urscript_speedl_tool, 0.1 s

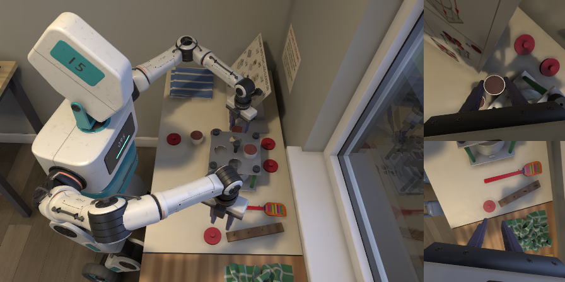R 76 980 445, 0 100 0, 91 0 -42, 40. L 167 1102 934, 0 100 0, 71 0 -71, 57. Base. Camera 1172, 4 78 62, 100 -5 0

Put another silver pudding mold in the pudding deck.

speedl(in_tool([0.000, 0.000, 0.000, 0.00, 0.00, 0.00]), a=5) # right
rq_move(175) # right
speedl(in_tool([-0.030, 0.015, -0.246, -0.01, 0.00, 0.09]), a=5) # left
rq_move(161) # left
set_base([0.000, 0.000, 0.00])
